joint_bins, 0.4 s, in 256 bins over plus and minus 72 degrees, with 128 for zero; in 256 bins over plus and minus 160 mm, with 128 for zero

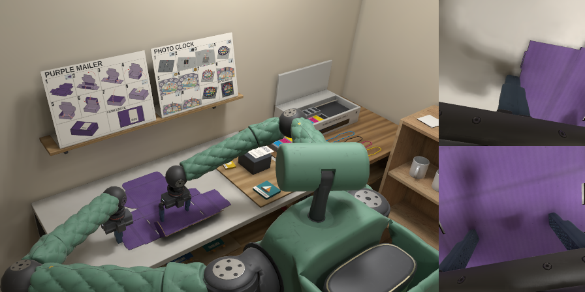R joints 92 25 -112 99 81 -67 77, 767 -1 16, 11 0 -99, 0 -100 0, 110. L joints 78 50 -94 103 79 -78 55, 757 254 12, 0 0 -100, 0 -100 0, 0. Torso joints 710. Base. Camera -456 706 1285, 67 -50 -55, -58 -81 4

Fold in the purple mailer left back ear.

128 128 128 128 128 128 128 255 118 139 141 127 156 153 105 1 128 128 128 128
